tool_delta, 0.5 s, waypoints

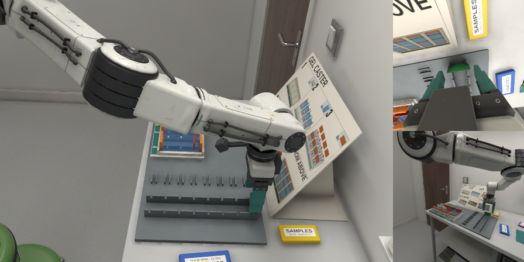R 165 637 669, 0 100 0, -1 0 -100, 72. Base. Camera 707, 3 57 82, 100 -5 0

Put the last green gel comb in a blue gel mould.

R500499530500500499500 B500500500
